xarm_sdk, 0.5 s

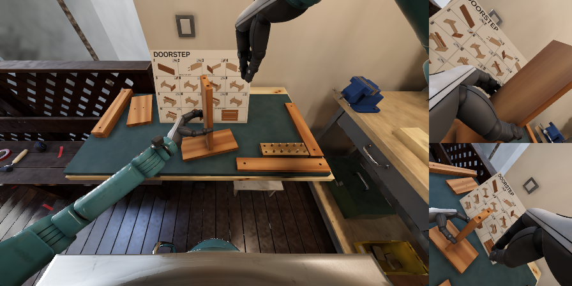R 436 -68 364, -1 0 -100, 90 43 -1, 0, tips 14 39 125, 17 50 125, 6 43 74. L 498 28 168, 26 -97 1, -97 -26 -1, 68, tips 17 -5 125, 21 -88 125, 4 -89 125. Base. Head 0 52. Camera 134 0 509, 62 0 -78, 0 -100 0
right.set_servo_cartesian([436.4, -68.0, 363.7, -179.4, -0.1, 115.2])
right.set_gripper_position(0)
right.move_thumb(14.5, 38.8, 124.8)
right.move_index(17.2, 50.3, 125.2)
right.move_middle(6.2, 43.4, 73.8)
left.set_servo_cartesian([498.2, 28.4, 167.9, -62.8, -89.3, 167.8])
left.set_gripper_position(605)
left.move_thumb(16.9, -5.2, 124.5)
left.move_index(21.2, -88.2, 125.4)
left.move_middle(4.0, -88.7, 125.1)
base.move(0.0, 0.0, 0.0)
head.move(-0.1, 51.5)

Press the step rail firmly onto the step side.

right.set_servo_cartesian([496.0, 17.0, 352.3, -180.0, -0.1, 115.3])
right.move_thumb(14.8, 42.6, 123.8)
right.move_index(16.8, 51.9, 125.1)
right.move_middle(6.2, 43.5, 73.9)
left.set_servo_cartesian([498.1, 28.4, 163.3, -153.7, -89.9, 258.7])
left.set_gripper_position(475)
left.move_thumb(18.8, -50.1, 114.5)
left.move_index(20.1, -57.6, 121.3)
left.move_middle(4.2, -72.4, 123.0)
base.move(-0.1, 0.1, 0.0)
head.move(0.0, 51.4)
